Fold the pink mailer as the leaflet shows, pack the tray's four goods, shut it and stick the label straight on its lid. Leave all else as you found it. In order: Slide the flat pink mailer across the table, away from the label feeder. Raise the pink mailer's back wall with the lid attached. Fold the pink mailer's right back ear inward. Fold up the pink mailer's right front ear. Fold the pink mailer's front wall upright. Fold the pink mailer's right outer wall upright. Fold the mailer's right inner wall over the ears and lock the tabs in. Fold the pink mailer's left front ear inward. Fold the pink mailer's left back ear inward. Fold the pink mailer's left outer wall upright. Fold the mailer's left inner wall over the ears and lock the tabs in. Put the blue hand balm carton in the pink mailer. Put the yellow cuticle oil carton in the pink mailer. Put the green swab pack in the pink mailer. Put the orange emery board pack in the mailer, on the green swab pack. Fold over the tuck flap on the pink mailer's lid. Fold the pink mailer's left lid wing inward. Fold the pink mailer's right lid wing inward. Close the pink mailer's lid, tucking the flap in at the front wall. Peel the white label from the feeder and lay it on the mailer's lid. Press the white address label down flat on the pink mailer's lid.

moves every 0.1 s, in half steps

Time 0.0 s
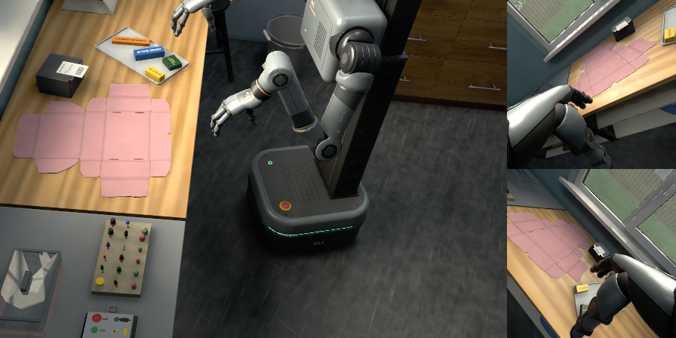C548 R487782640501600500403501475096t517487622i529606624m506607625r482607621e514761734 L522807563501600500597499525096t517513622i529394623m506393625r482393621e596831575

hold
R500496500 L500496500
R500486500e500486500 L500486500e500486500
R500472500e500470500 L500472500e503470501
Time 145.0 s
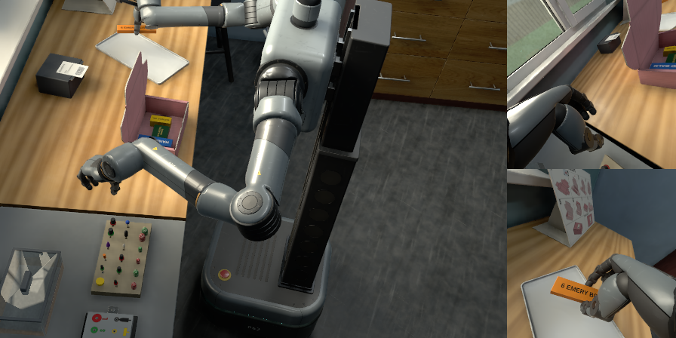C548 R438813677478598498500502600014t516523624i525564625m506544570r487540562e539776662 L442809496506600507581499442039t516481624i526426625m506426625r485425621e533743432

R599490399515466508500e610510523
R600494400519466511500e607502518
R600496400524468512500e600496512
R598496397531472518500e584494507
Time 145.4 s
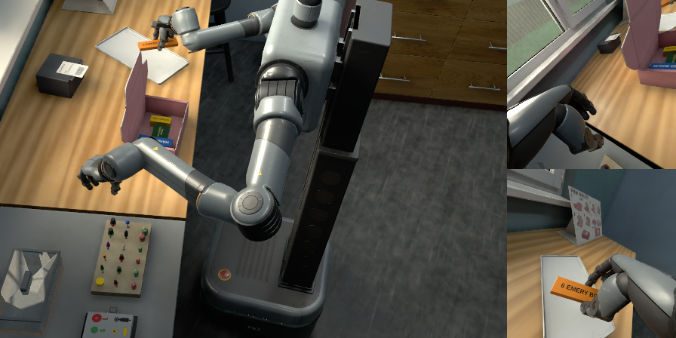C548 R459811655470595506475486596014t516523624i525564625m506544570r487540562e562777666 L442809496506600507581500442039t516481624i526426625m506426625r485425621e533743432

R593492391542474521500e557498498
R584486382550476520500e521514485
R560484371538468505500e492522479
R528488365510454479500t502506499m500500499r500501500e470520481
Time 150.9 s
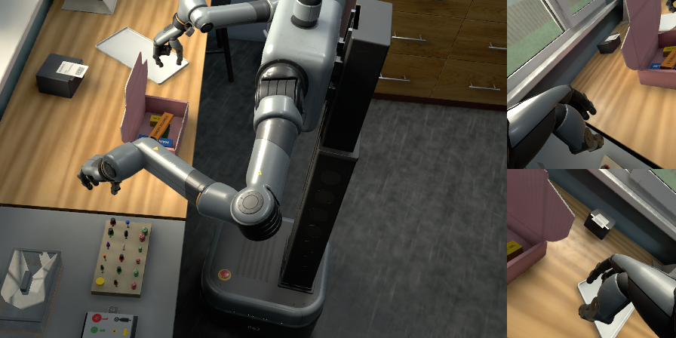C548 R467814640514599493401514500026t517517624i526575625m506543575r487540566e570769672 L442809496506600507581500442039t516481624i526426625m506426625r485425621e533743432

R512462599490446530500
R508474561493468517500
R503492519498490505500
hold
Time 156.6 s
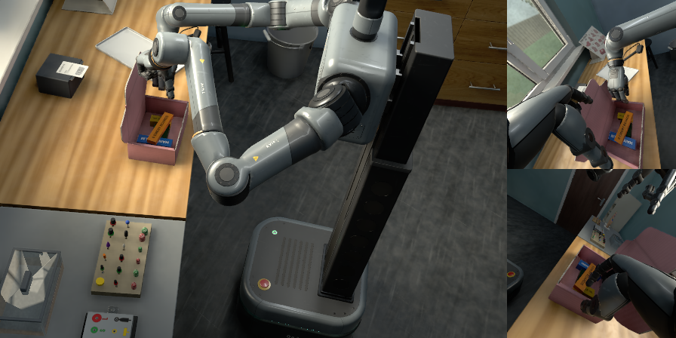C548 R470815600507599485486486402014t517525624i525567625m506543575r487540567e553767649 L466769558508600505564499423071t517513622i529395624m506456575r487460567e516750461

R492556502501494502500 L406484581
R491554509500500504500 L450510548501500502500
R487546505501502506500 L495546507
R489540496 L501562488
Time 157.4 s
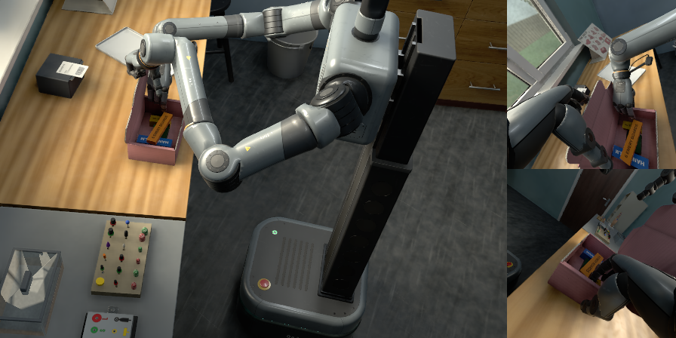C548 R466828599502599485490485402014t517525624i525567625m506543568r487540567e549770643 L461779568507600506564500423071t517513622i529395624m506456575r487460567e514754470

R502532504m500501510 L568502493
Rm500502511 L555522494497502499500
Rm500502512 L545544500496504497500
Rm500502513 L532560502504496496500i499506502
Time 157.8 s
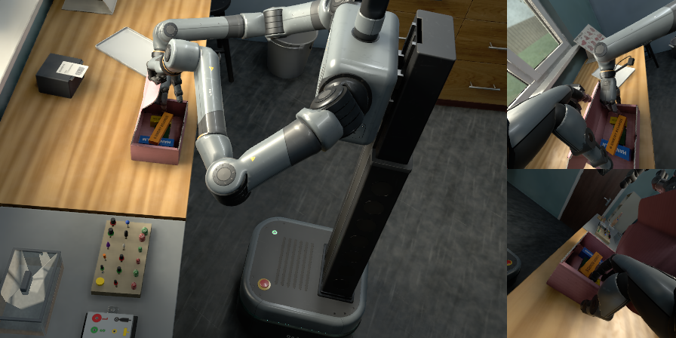C548 R466828599500599485490485402014t517525624i525567625m506543567r487540567e550770643 L474782566506600505564500423073t517513622i529390622m506456575r487460567e518758464

Rm500503514 L518572504511488499500i499507503
Rm500503514 L494574505506488526500
Rm500503515 L474568506496492554500i499508503
Rm500504515 L465554506496496549500i499507503
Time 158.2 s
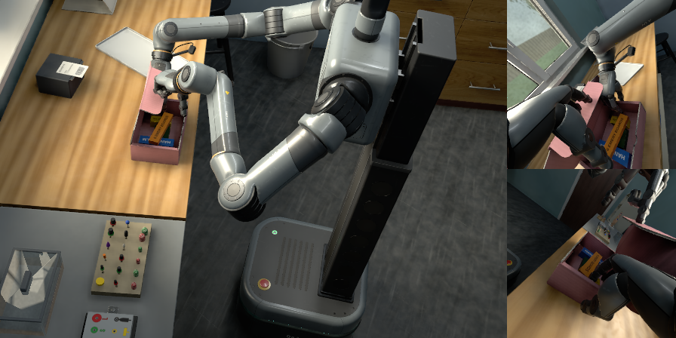C548 R466828600500599485490485402014t517525624i525567625m506543570r487540567e550770643 L475794567485598510568518429072t517513622i529393623m506456575r487460567e527768462

Rm500503513 L462540504500498531500i499507502
Rm500504513 L447540506504498530500
Rm500504514 L439544508504496534500
L487534488499500512500
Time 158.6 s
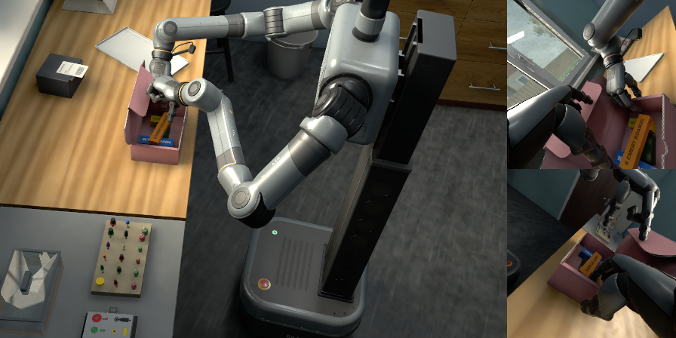C548 R466827600501599485489485402014t517525624i525567625m506543571r487540567e550770643 L466800569459590513561538431070t517513622i529397624m506456575r487460567e533776463

Rm500505515 L545518461497506481500e517476449
R501536497m500505515 L562510449497508472500i500502501
Rm500505515 L553512453497508477500i500499500
Rm500505516 L527510473i500496499
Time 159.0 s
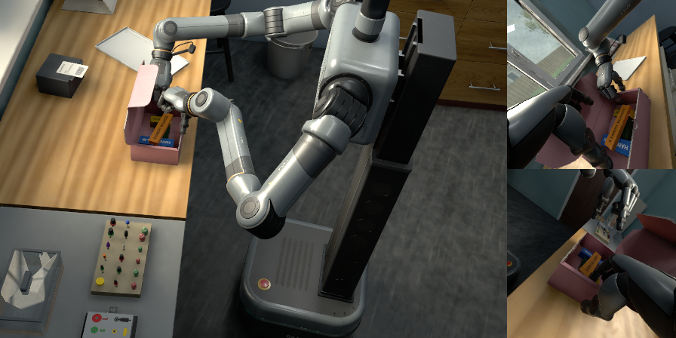C548 R466827600501599485489485402014t517525624i525567625m506543573r487540567e550770643 L479802560472595514562529427069t517513622i529398625m506456575r487460567e538770452

L503506492
R502538499
L492504502
R504538498 L492506502501500497500
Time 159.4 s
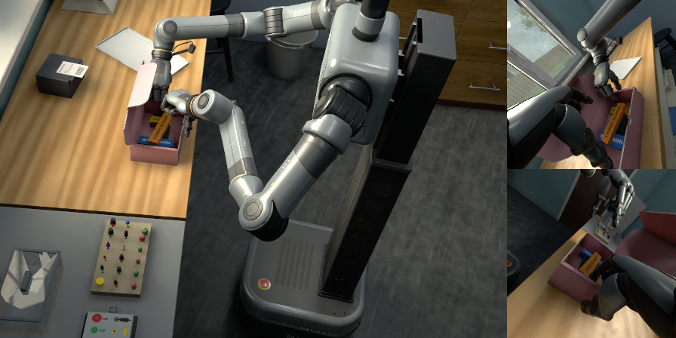C548 R466827600501599484490485402014t517525624i525567625m506543574r487540567e550770643 L481803559473595513562528427071t517513622i529395624m506456575r487460567e539770451

Lt502499501i500498499
Lt527482503i501494497m500499511r500501503
Lt554452493i503477488m500479540r500498523
Lt556425474i504469480m500430546r498463550
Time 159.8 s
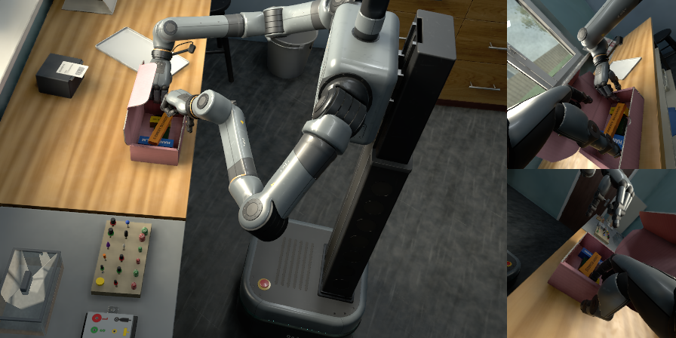C548 R466827600501599484489485402014t517525624i525567625m506543574r487540567e550770643 L481803559474596514562528427057t547494624i530389621m506454593r487461575e539770451

Lt524413456i503470478m500399515r493411536
Lt490430460i503479481m500420488r492407507
Rm500505513 Li501490490r494441483
L493504499t485486493i500499499m500492493
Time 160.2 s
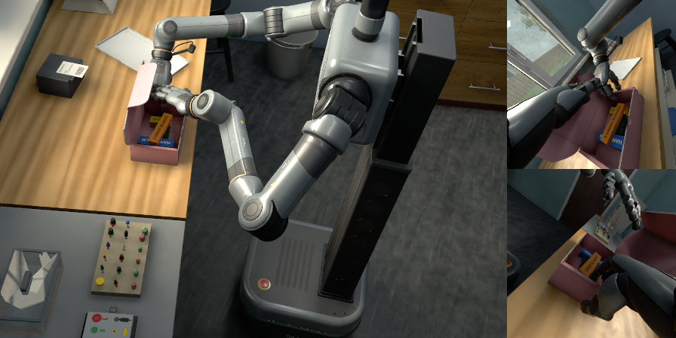C548 R466827600501599484489485402014t517525624i525567625m506543574r487540567e550770643 L481803559474596514562528427031t568403577i533358598m506354609r479366607e539770451

Lt496501504i496535520m500516510r500501501
Lt497514514i492581511m500565517r504541517
Lt489524521i492592470m500599485r508588499
Lt476530521i496558446m500580449r507588459
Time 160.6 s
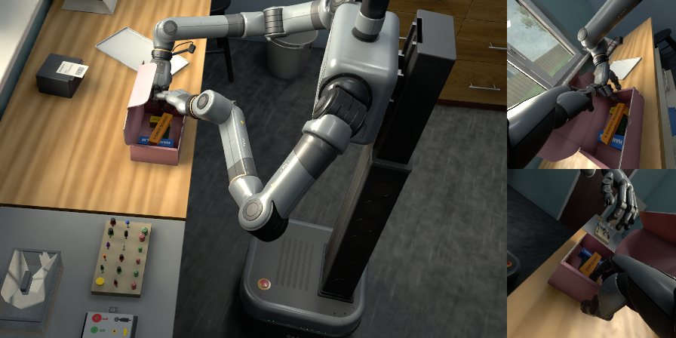C548 R466827600501599484489485402014t517525624i525567625m506543574r487540567e550770643 L481803559474596514562528427000t560413589i525441607m506422622r484412620e539770451

Rm500504513 Lt479520513m500538444r504553442
Lt486508502r500513462
Lt494503499
Lt498502498m500500496r500499494
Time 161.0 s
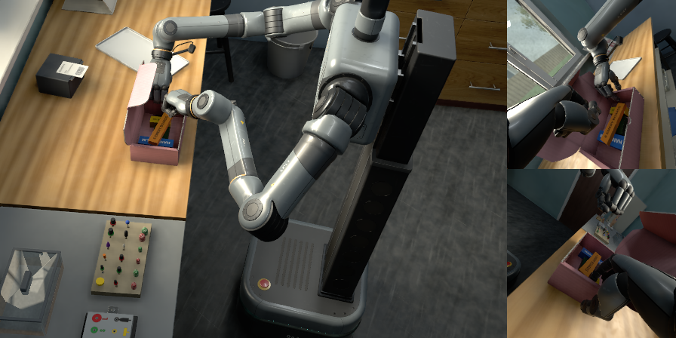C548 R466827600501599484489485402014t517525624i525567625m506543574r487540567e550770643 L481803559474596514562528427000t540432600i525458566m506460567r487463564e539770451

Lt494503508
Rm500504512 Lt492518518
Lt489527518
Lt487526513
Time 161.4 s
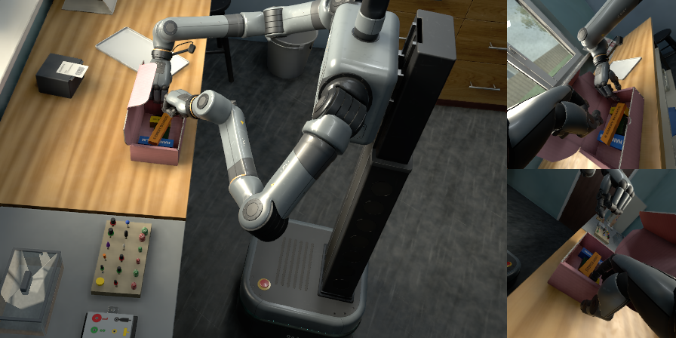C548 R466827600501599484489485402014t517525624i525567625m506543574r487540567e550770643 L481803559474596514562528427000t532449616i525458565m506460564r487463560e539770451

Lt487536510
Lt490537505
Lt493532501
Lt496522498
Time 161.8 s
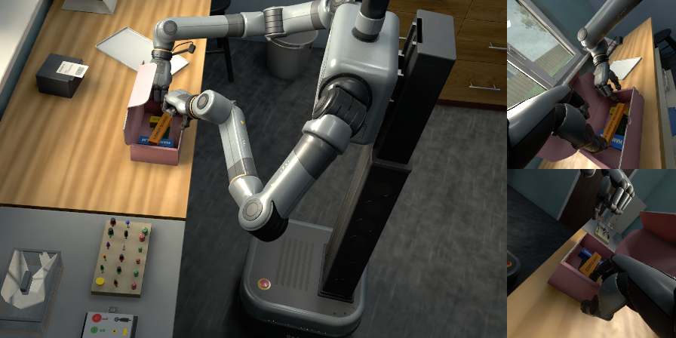C548 R466827600501599484489485402014t517525624i525567625m506543574r487540567e550770643 L481803559474596514562528427016t519492625i525458565m506460564r487463560e539770451

hold
Lt499507499
Lt500504500
hold
Lt500501500
hold
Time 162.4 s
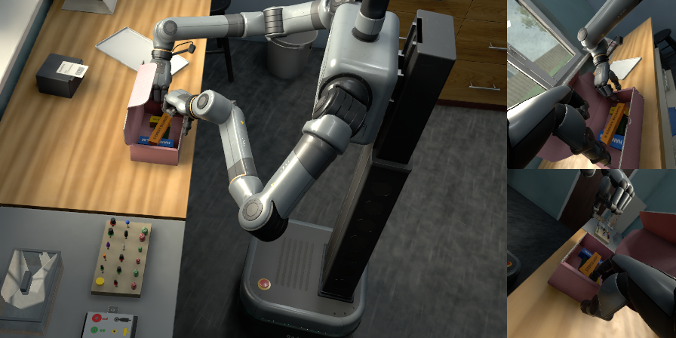C548 R466827600501599484489485402014t517525624i525567625m506543574r487540567e550770643 L481803559474596514562528427030t517505624i525458565m506460564r487463560e539770451

hold
Rm500504511 L489506501
L487508500
L487508502
L489506501
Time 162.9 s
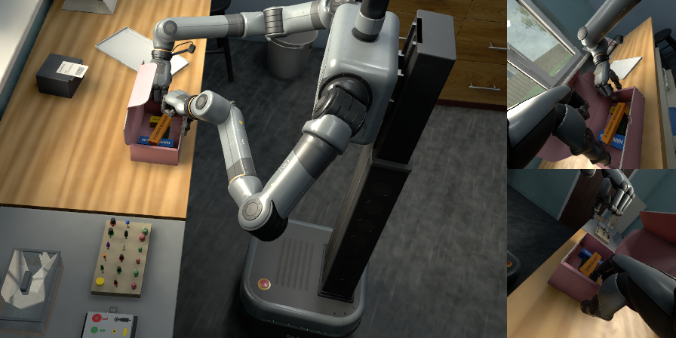C548 R466827600501599484489485402014t517525624i525567625m506543574r487540567e550770643 L480803559474596514562528427030t517506624i525458565m506460564r487463560e538770451

Rm500503512
hold
hold
L480518447487520493500
L466528396476542488500
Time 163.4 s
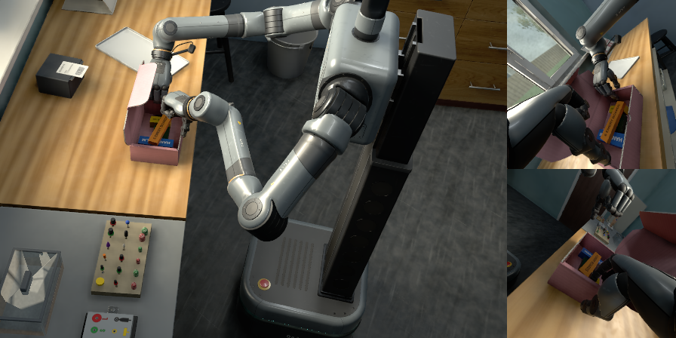C548 R466827600501599484490484402014t517525624i525567625m506543574r487540567e550770643 L479805555476596512558524422030t517506624i525458565m506460564r487463560e538765447

L449528382475548490500
L440528394479548497500
L433528420486546507500e474408493
L427526445494544514500e472440507
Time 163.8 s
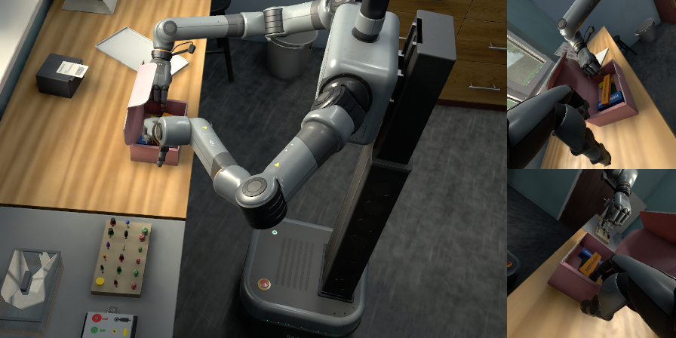C548 R466827600501599484489485402014t517525624i525567625m506543573r487540567e550770643 L468810532479598504528510404030t517506624i525458565m506460564r487463560e533739439

L425528453496542518500
L425530457496542520500
L424528464499544521500e485548523
L422526483504548521500e480576539
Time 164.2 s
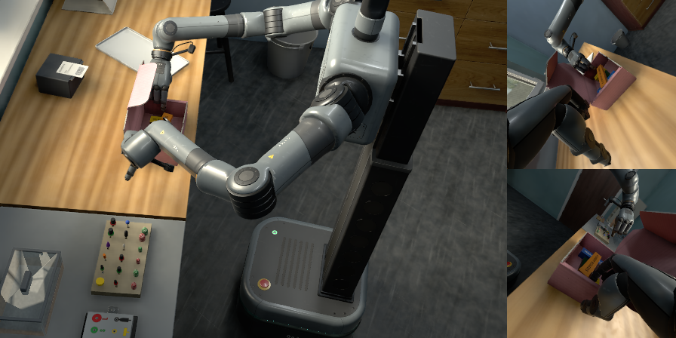C548 R466827600501599485490485402014t517525624i525567625m506543573r487540567e550770643 L452815522467594511495510401030t517506624i525458565m506460564r487463560e528740443

L420524518513552518500
L430518540516546514500
L460512527511526508500
Rm500504513 L483506506
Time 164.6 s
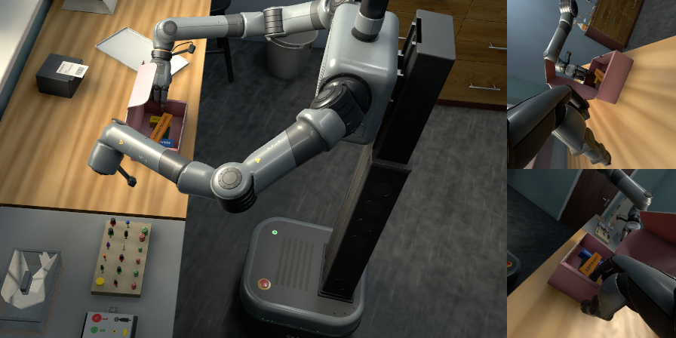C548 R466827600501599484490484402014t517525624i525567625m506543573r487540567e550770643 L439818528464588530464517408030t517506624i525458565m506460564r487463560e520753457

hold
hold
hold
hold
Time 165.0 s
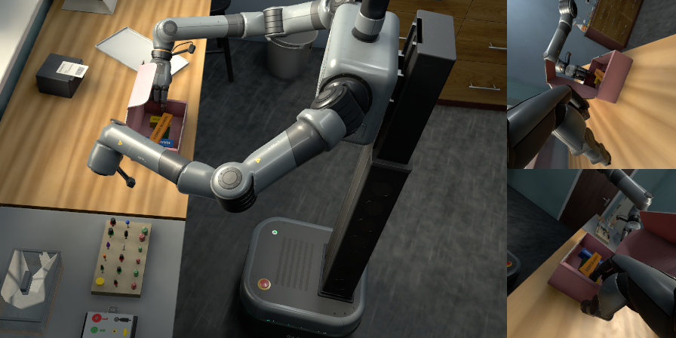C548 R466827600501599485490485402014t517525624i525567625m506543574r487540567e550770643 L439818528463588530464517408030t517506624i525458565m506460564r487463560e520753457

L494508501
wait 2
Rm500505513
hold
L496506502
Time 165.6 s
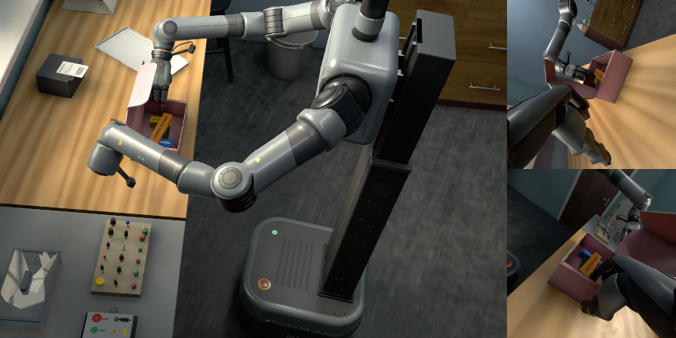C548 R466827600501599485489485402014t517525624i525567625m506543574r487540567e550770643 L439818528463588530464516408030t517506624i525458565m506460564r487463560e520753457

L509506504500494500500
L525506510500486500500
L530506512
L526508512
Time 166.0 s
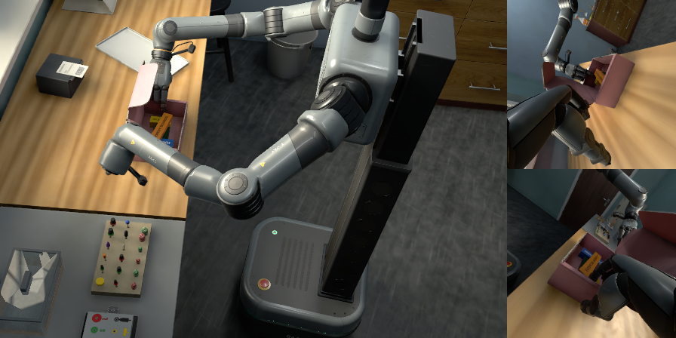C548 R466827600501599485489485402014t517525624i525567625m506543574r487540567e550770643 L445818529461588528470516406030t517506624i525458565m506460564r487463560e524752452

L522510513501502497500
L525512514
L529512521498502501500
L535512529498502505500e510488484
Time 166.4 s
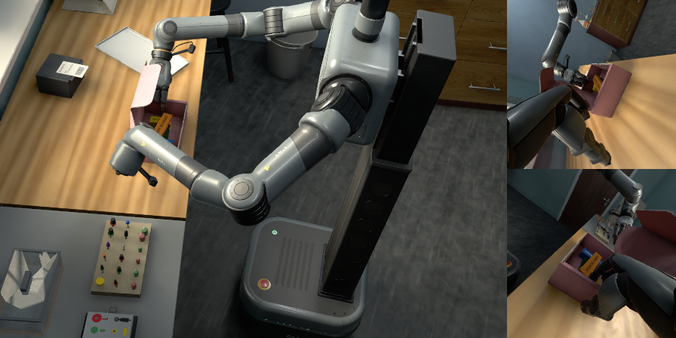C548 R466827600501599485489485402014t517525624i525567625m506543574r487540567e550770643 L451819531461587529469517407030t517506624i525458565m506461563r487463560e528752448

L537514537497498490500
L533514539494492470500
Rm500504512 L522516536495486462500
L514520527497484463500
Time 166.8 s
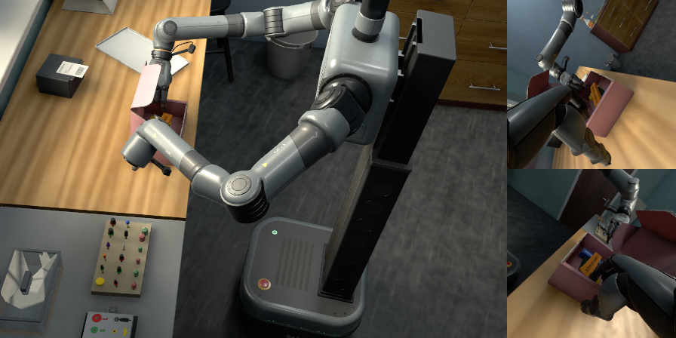C548 R466827600501599484489485402014t517525624i525567625m506543574r487540567e550770643 L460821538474593526477520405030t517506624i525458565m506460564r487463560e526750449

L509522522499484467500
L509518522501486470500
L512516523497484468500
L514512529495482464500
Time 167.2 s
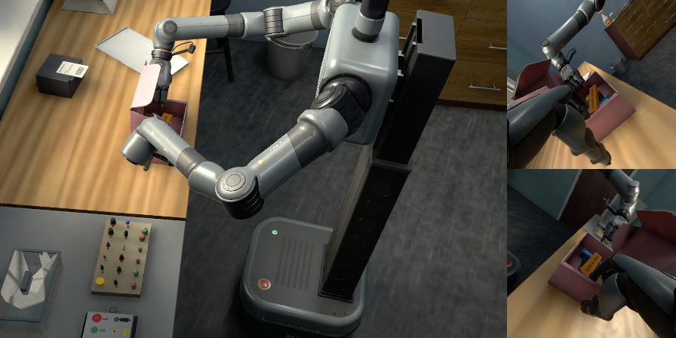C548 R466827600501599485489485402014t517525624i525567625m506543574r487540567e550770643 L465824543494597523494523403030t517506624i525458565m506460564r487463560e523752453

L505524520506490477500
L494544505521500496500
L491546500520502504500e514540511
L492532502505500502500
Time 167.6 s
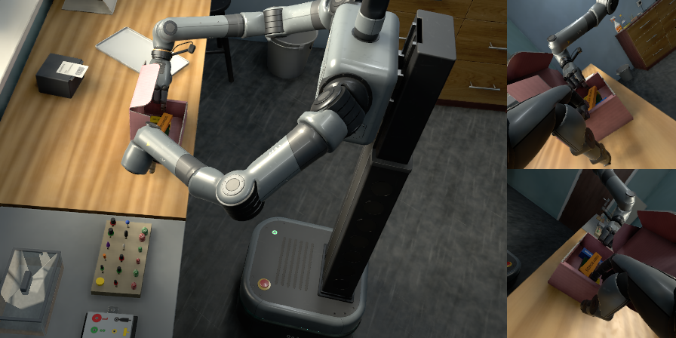C548 R466827600501599485489485402014t517525624i525567625m506543574r487540567e550770643 L466829545500594533500533406030t517506624i525458565m506460564r487463560e524758456

L495530503
L496538504m500500501
hold
L495536498
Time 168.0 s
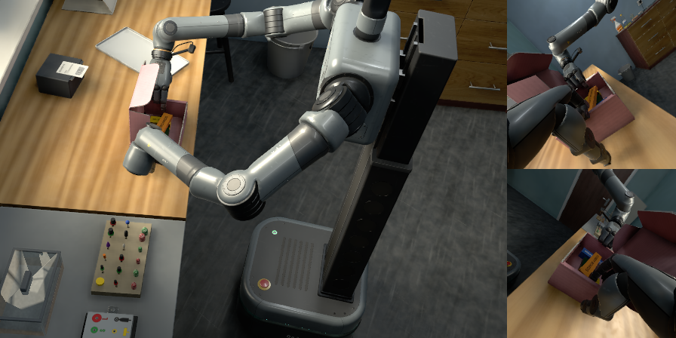C548 R466827600501599485489485402014t517525624i525567625m506543574r487540567e549770643 L466830546498594533500533406031t517506624i525458565m506459561r487463560e524758456

hold
hold
R507504496502492486500
R512468494502486481500
R515428486501492493500m500503508
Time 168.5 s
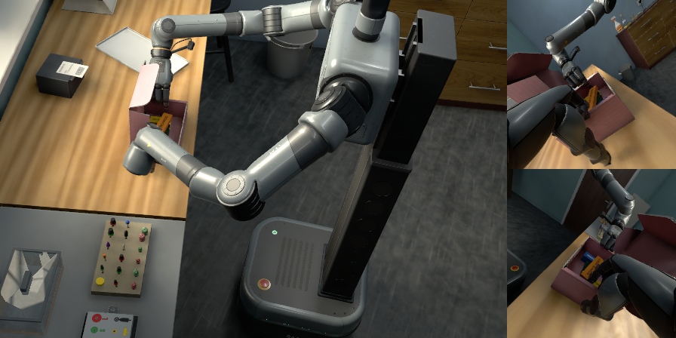C548 R468824599508599485493486401015t517525624i525567625m506546584r487540567e548768643 L466830546498594533499533406031t517506624i525458565m506459561r487463560e524758456

R515406495500500509500m500499497 L498536496
R512452550503496523500m500498494
R498506606505490533500m500498493e548490550
R483522616505486536500m500498494
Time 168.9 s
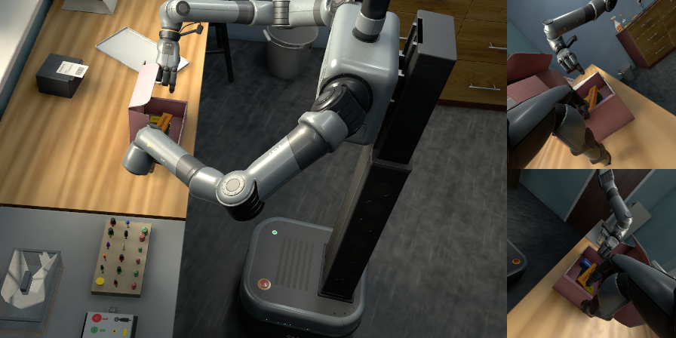C548 R471813609492599488499488401015t517525624i525568625m506545580r487540567e557766653 L466830546498594533499533406031t517506624i525458565m506459561r487463560e524758456

R467510595501484538500m500499495
R440504568497484542500
R418506546495482543500
R403514520496486531500
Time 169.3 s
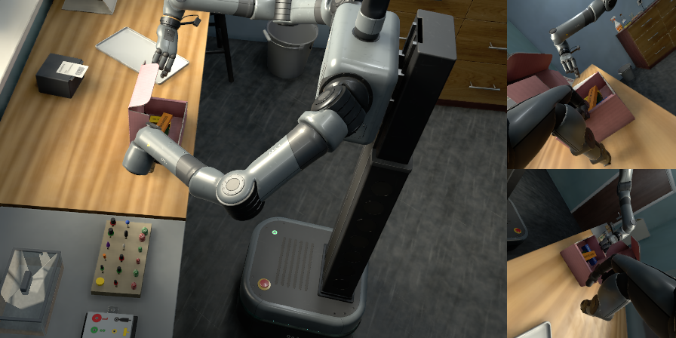C548 R459813625464592483515488402014t517525624i525568625m506544575r487540567e556765654 L466830546498594533499533406031t517506624i525458565m506459561r487463560e524758456

R398520498499492516500
R432514472501498506500
R485504452
R519502461
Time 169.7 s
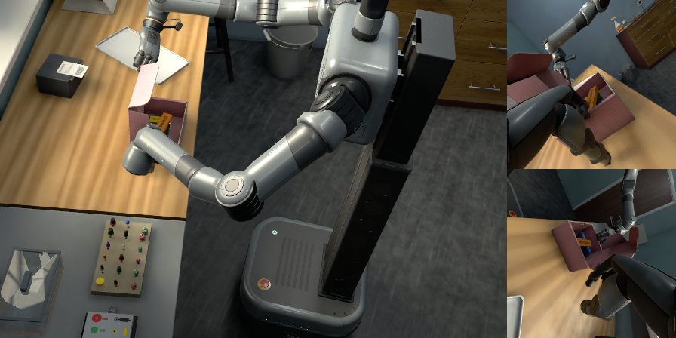C548 R447815620457588481520489403014t517525624i525568625m506544575r487540567e545763645 L466830546498594533499533406031t517506624i525458565m506459561r487463560e524758456

R528506484
R523512488
R520510486501500497500m500501501
R525508478501498502500e535514520
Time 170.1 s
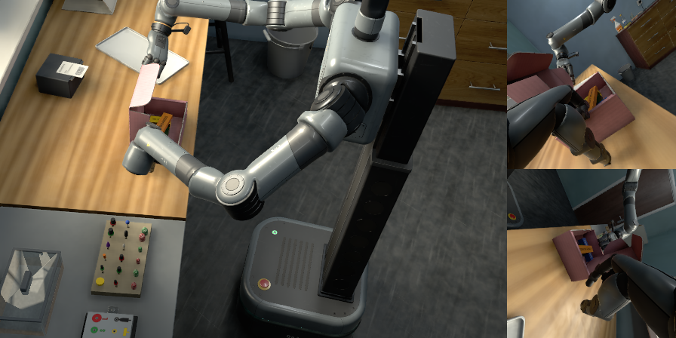C548 R454815617457588481519488403014t517525624i525567625m506543574r487540567e552767649 L466830547498594533499533406031t517506624i525458565m506459561r487463560e524758456

R532510470501498506500e546518524
R537514466500502491500m500501501
R534518465498508465500
R519512466502512463500
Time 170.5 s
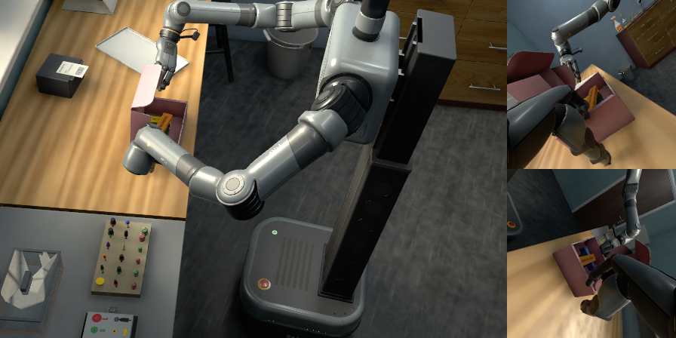C548 R462817611465592481516486402014t517525624i525567625m506544575r487540567e558769652 L466830546498594533499533406031t517506624i525458565m506459561r487463560e524758456

R502502468508514480500
R494494461512516489500
R493490450514518488500
R503500501504516485500
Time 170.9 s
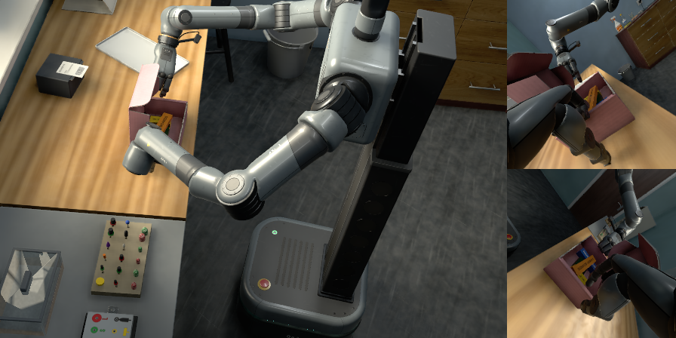C548 R464815602475597493503493400014t517525624i525567625m506544575r487540567e556769651 L466830546498594533499533406031t517506624i525458565m506459561r487463560e524758456

R517514583487512482500
R515490596474510480500m500500499
R498440541466512477500
R484408495467510479500
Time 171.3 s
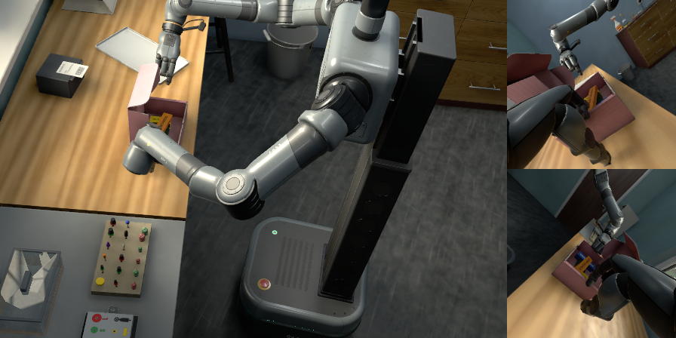C548 R468810615488597478491477403014t517525624i525568625m506544575r487540567e559767654 L466830547498594533499533406031t517506624i525458565m506459560r487463560e524758456

R479406477470508480500
R479408477471508479500
R480408483470508481500e478478500
R484436490478506487500
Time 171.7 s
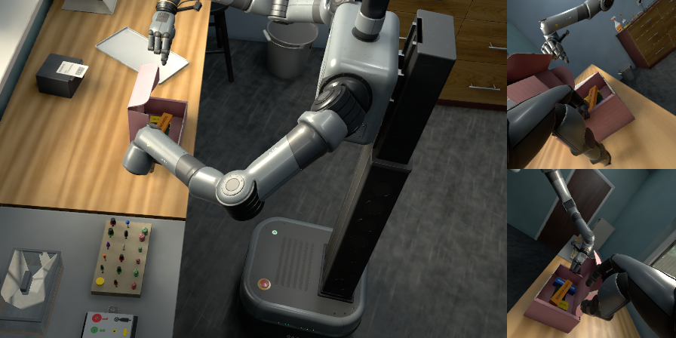C548 R465787609499590457481458411014t517525624i525568625m506544575r487540567e553762654 L466830546498594533499533406031t517506624i525458565m506459561r487463560e524758456

R489478496
hold
hold
hold
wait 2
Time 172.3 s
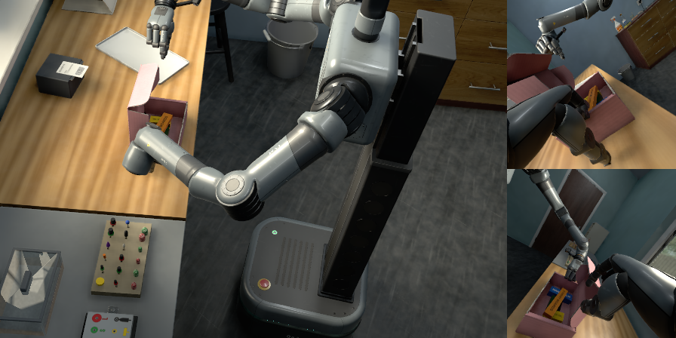C548 R465784609501589454479455413014t517525624i525568625m506544575r487540567e552762654 L466830546498594533499533406031t517506624i525458565m506459561r487463560e524758456

R489508501
R485510501
hold
R489506501
